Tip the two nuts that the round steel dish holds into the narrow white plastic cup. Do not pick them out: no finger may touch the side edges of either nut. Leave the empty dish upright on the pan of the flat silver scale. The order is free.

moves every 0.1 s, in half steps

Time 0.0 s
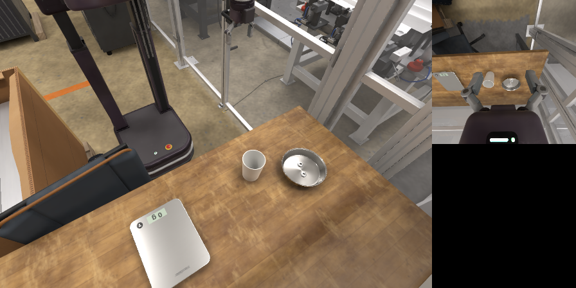C554 R522594420500600500586500551070e501545434

hold
R506500497500504498500
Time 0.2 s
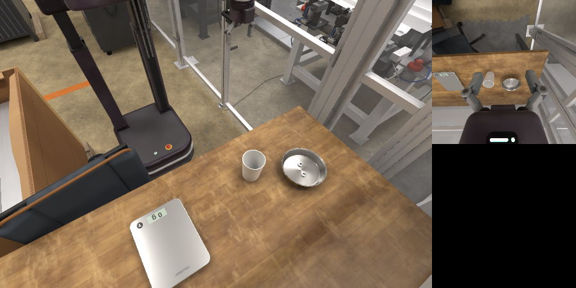C554 R522594420500600500586500551070e501545434

R513500492499510494496
R522500486501516492500
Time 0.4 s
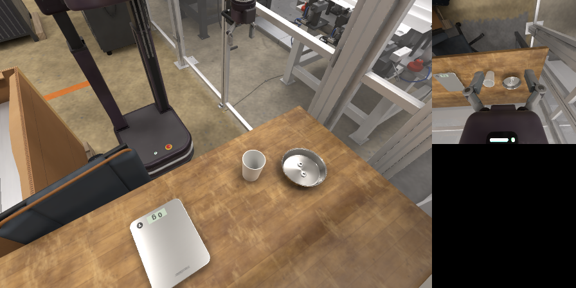C554 R524594419503600499589498546066e501545433

R530498483500522488497
R537498480499526484500
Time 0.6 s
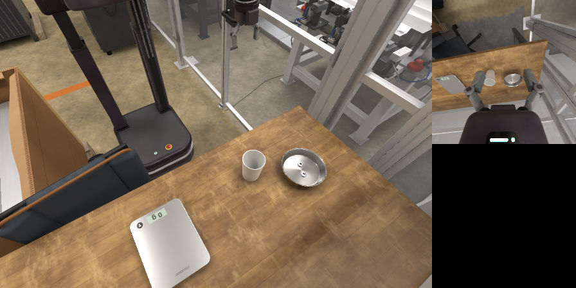C554 R528594417508600499592494538064e503545432

R541496477501530484500
R541496475503532483500
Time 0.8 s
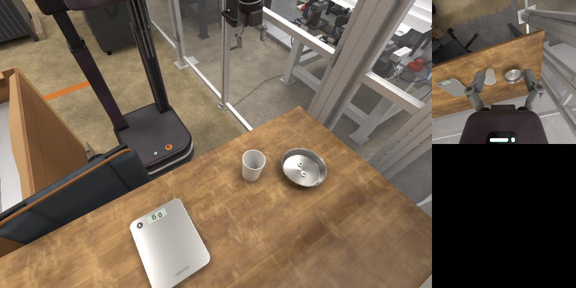C554 R532593414513599498595488527064e504545430

R540496473503532481496
R540494473503530481500
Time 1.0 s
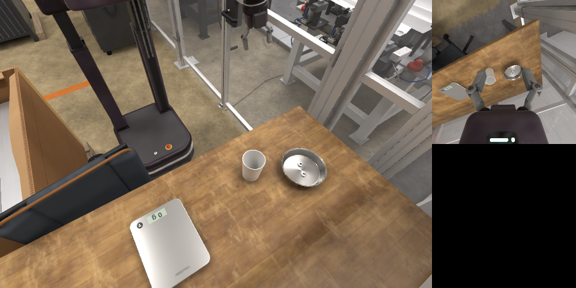C554 R537593411520598497597480515060e505545427

R541492475505530481497
R540492473505532481500
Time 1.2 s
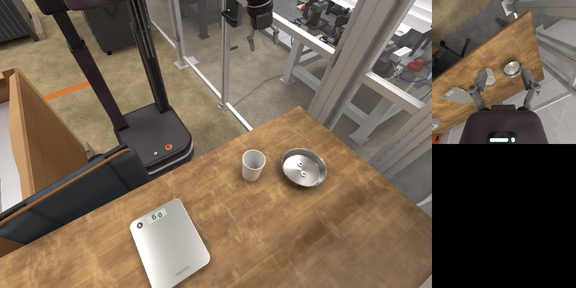C554 R541592409527596497596473504057e507545425

R538492474505532481500
R538490474507530483500
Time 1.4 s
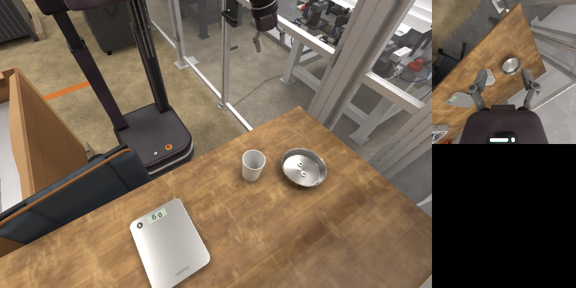C554 R545591406533594495594467491057e508545423

R536490474507530483496
R536488472507530481500
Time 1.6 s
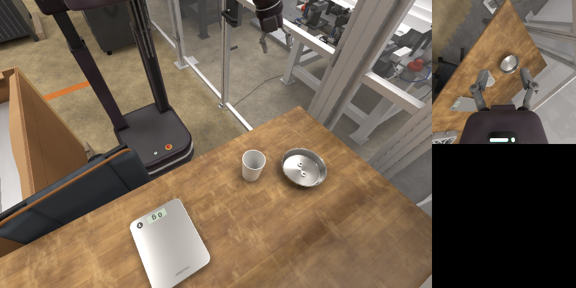C554 R549590403538592494590461480053e510545421

R536488472509530480500
R536486472511530482500
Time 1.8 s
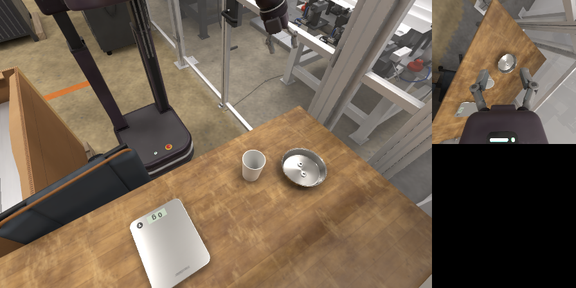C554 R553589400544589493584456468053e511545419

R534486470511530482496
R534486470511528480500
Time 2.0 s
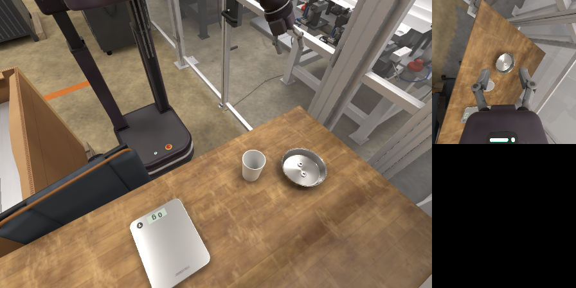C554 R557587396549587491577452457049e512545416

R532486471511528480500
R531484469511528482500
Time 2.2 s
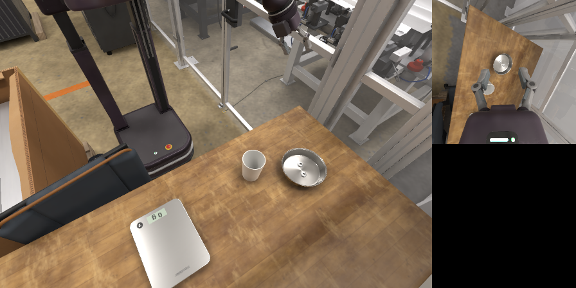C554 R560586393554583489568449447049e513545414

R531484469511528482496
R529484469513528480500
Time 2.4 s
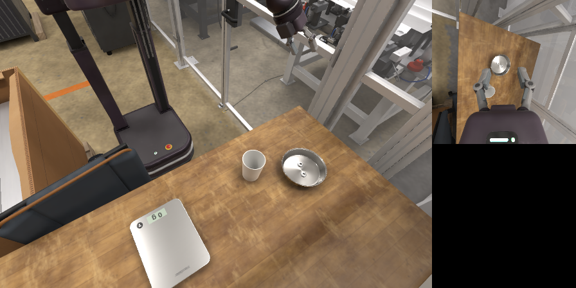C554 R564584390559580487558447438045e515545412

R527484469515528479500
R527482469515526481500
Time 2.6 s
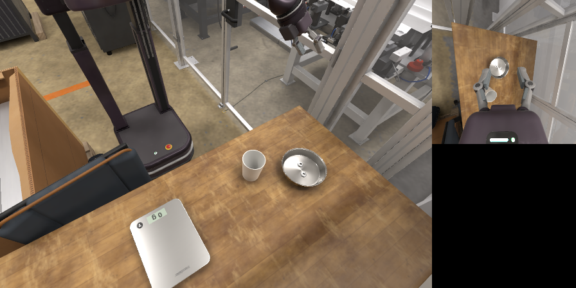C554 R567582386563576485547447429045e516545409

R527480469515526481496
R527480467515526479500
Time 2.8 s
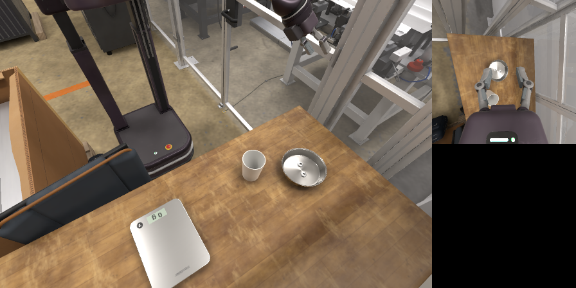C554 R570580383567572483536449422041e517545407

R525482468515526479500
R523482466515526479500
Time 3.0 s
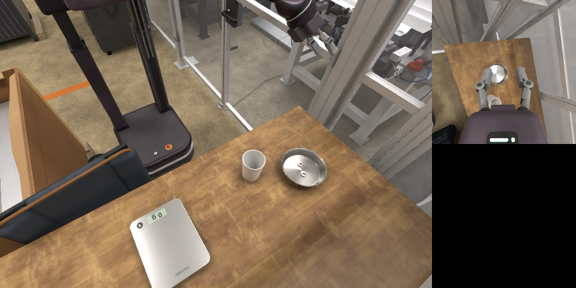C554 R573578379570568480524451416041e518545405

R523480466517526479496
R523480466517524479500
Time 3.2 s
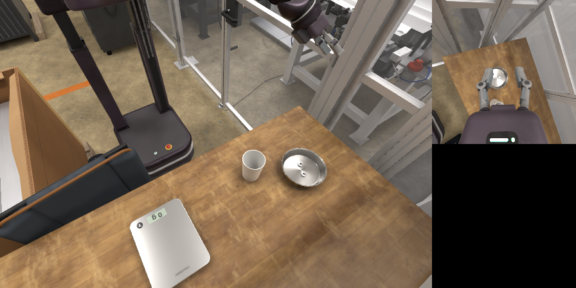C554 R575576375574564478512455411037e519545403

R523478466517524479500
R519480469515522479500
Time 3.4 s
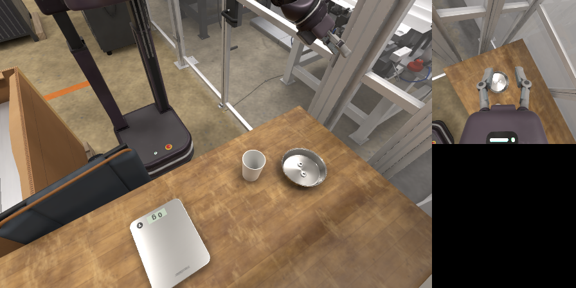C554 R578574372576560475501460408037e520545400

R516482473515520481496
R513486478512516486500
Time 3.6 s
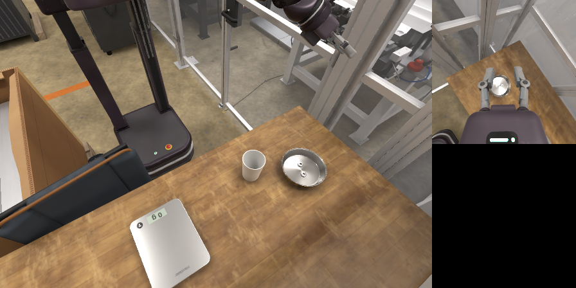C554 R579572369578556473492466406033e521545399

R507490483509510491500
R504494489505506493500
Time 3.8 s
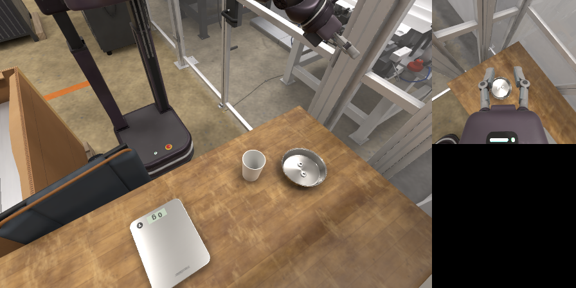C554 R580571367579554472488469406033e522545397

hold
hold
hold
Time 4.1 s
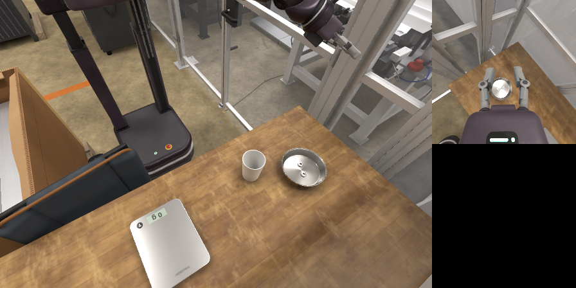C554 R580571367579554471487469406033e522545397

R500502500
R500508500
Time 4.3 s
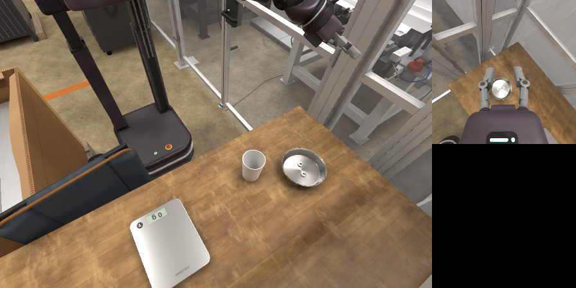C554 R580572367579554471487469406033e522545397

R500516500e500516500
R500522500e500522500
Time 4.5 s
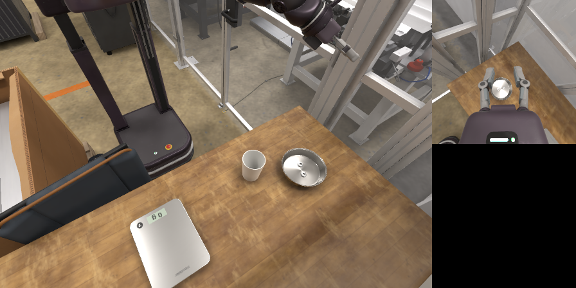C554 R580574367579554471487469406033e522547397

R500530500e500530500
R500538500e500538500
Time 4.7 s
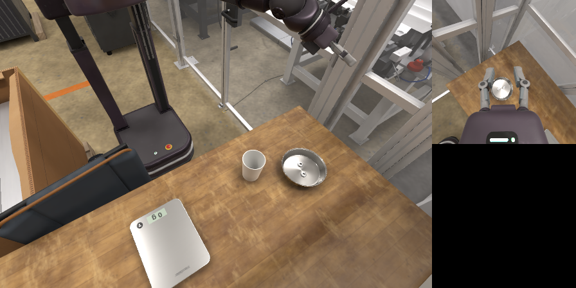C554 R580577367579554471487469406033e522550397

R500544500e500542500
R500550500e502544500
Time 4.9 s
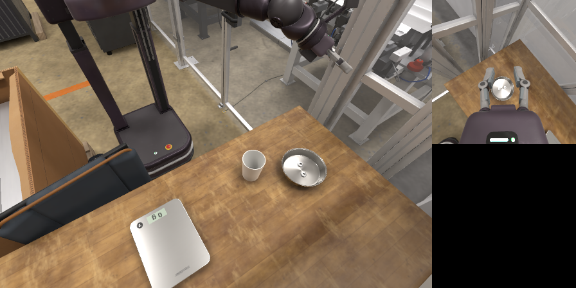C554 R580582367579554471487469406033e522555397

R500556500e504544499
R500556500e504544499
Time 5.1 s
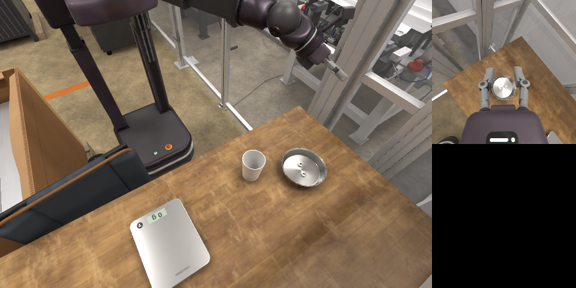C554 R580588367578555472487469406033e522560397

R500550500e500544500
R500550500e500544500
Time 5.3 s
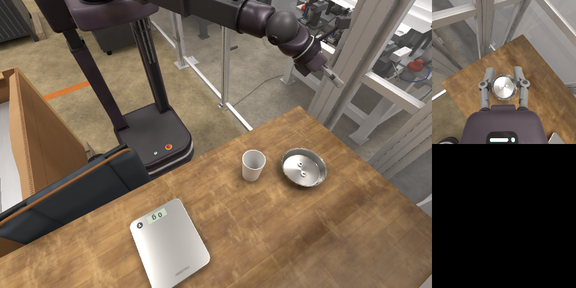C554 R580593367579555472487469406033e522565397

R500552500e502544500
R500552500e502544500
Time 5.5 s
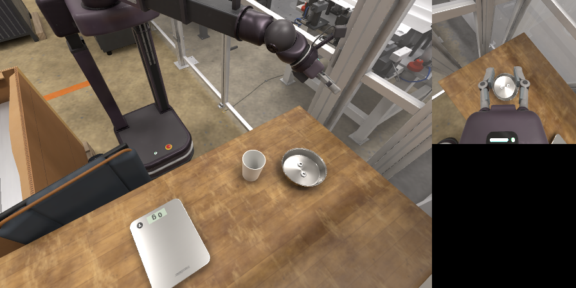C554 R580598367578555472487469406033e522570397

R500550500e500544500
R500550498e500544500
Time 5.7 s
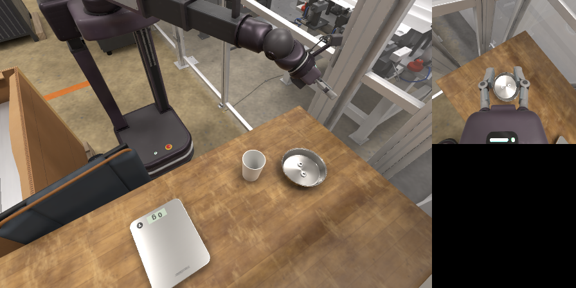C554 R580603367578555472487469406033e522575397

R500552498e500544498
R500552500e500544500
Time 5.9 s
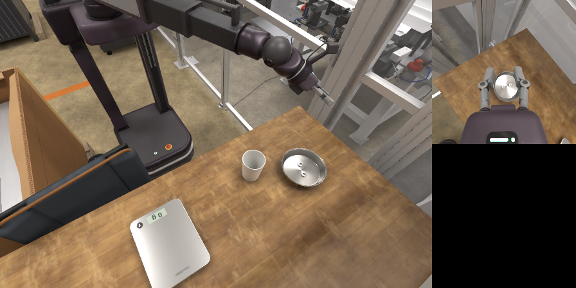C554 R580608367578555472487469406033e522580397

R500552500e500544500
R500548500e500544500
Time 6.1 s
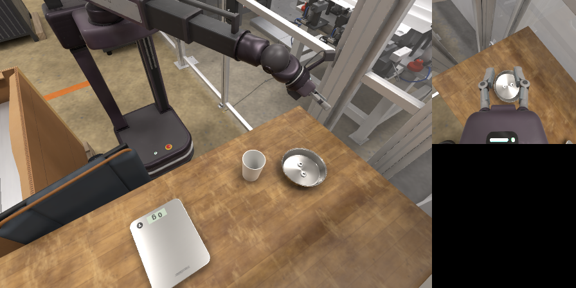C554 R580613367578555472487469406033e522585397

R500548500e500544500
R498550500e500544500
